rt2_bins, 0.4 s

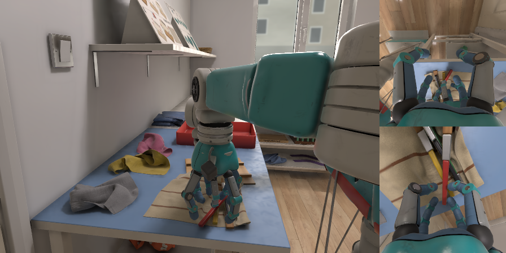R 448 89 53, -7 -15 -99, -34 93 -12, 30, tips 0 -22 123, 22 0 123, 0 22 123, -22 0 123. L 432 228 112, 0 0 -100, 71 70 0, 69, tips 0 42 123, 41 0 123, 0 -41 123, -41 0 123. Base. Camera 398 663 371, 17 -95 -24, -98 -18 0

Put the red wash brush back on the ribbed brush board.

0 127 129 116 139 123 126 193 128 128 128 128 128 128 128 128 128 128 128 128 128 128 128 128 128 128 113 128 128 128 128 128 128 128 128 128 128 128 128 128 128 128
